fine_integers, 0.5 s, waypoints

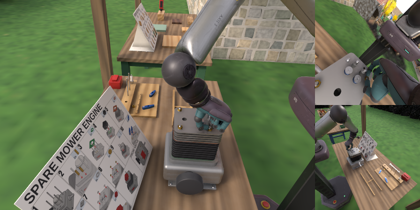R 376 2 215, 0 -1 -100, -98 -20 1, 1, tips 15 35 107, 21 58 109, 6 45 63, -10 42 56, -22 41 51. Base. Camera 512 459 628, 3 -81 -59, -100 -6 3
37621,151,21543,24240,-19874,9,148,1521,3472,10672,2085,5785,10919,617,4455,6299,-962,4157,5647,-2172,4100,5127,0,0,0

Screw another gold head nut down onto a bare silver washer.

37644,186,21447,24209,-19921,9,799,1554,3144,10657,1850,6320,10929,619,4357,6791,-962,4107,5947,-2172,4000,5377,-6,-19,0
